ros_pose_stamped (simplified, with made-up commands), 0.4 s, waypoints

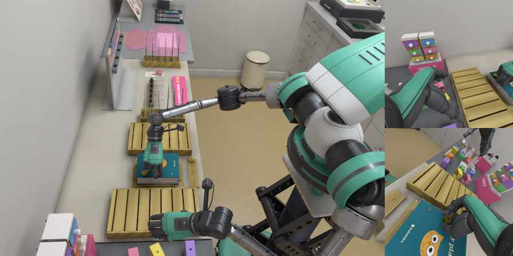R 561 -192 35, -1 0 -100, 12 99 0, 20, tips 15 29 124, 24 65 126, 6 65 125, -10 40 66, -21 39 59. L 547 114 170, 0 -56 -83, -100 0 -1, 96, tips 15 12 123, 21 -106 124, 4 -106 125, -13 -107 122, -28 -104 102. Base. Camera 640 631 1001, -18 -73 -65, -98 16 9
right_pose: {position: {x: 0.5614, y: -0.1919, z: 0.0351}, orientation: {x: -0.062, y: -0.998, z: 0.002, w: 0.006}}
right_gripper: {position: 0.0204}
right_thumb: {thumb_x: 0.0151, thumb_y: 0.0293, thumb_z: 0.1242}
right_index: {index_x: 0.0239, index_y: 0.0646, index_z: 0.1256}
right_middle: {middle_x: 0.0064, middle_y: 0.0647, middle_z: 0.1255}
right_ring: {ring_x: -0.0100, ring_y: 0.0399, ring_z: 0.0660}
right_little: {little_x: -0.0213, little_y: 0.0391, little_z: 0.0594}
left_pose: {position: {x: 0.5473, y: 0.1144, z: 0.1703}, orientation: {x: 0.675, y: -0.678, z: 0.209, w: 0.204}}
left_gripper: {position: 0.0960}
left_thumb: {thumb_x: 0.0150, thumb_y: 0.0120, thumb_z: 0.1231}
left_index: {index_x: 0.0211, index_y: -0.1057, index_z: 0.1242}
left_middle: {middle_x: 0.0040, middle_y: -0.1062, middle_z: 0.1253}
left_ring: {ring_x: -0.0126, ring_y: -0.1069, ring_z: 0.1215}
left_little: {little_x: -0.0281, little_y: -0.1044, little_z: 0.1022}
base: {forward: 0.0000, left: 0.0000, turn_left: 0.000}

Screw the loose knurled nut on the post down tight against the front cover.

right_pose: {position: {x: 0.5603, y: -0.1918, z: 0.0344}, orientation: {x: -0.335, y: -0.942, z: 0.004, w: 0.003}}
right_gripper: {position: 0.0091}
right_thumb: {thumb_x: 0.0159, thumb_y: 0.0419, thumb_z: 0.1213}
right_index: {index_x: 0.0228, index_y: 0.0595, index_z: 0.1242}
right_middle: {middle_x: 0.0059, middle_y: 0.0577, middle_z: 0.1236}
right_ring: {ring_x: -0.0100, ring_y: 0.0399, ring_z: 0.0650}
right_little: {little_x: -0.0213, little_y: 0.0391, little_z: 0.0584}
left_pose: {position: {x: 0.5472, y: 0.1142, z: 0.1705}, orientation: {x: 0.675, y: -0.678, z: 0.209, w: 0.204}}
base: {forward: 0.0000, left: -0.0002, turn_left: 0.000}
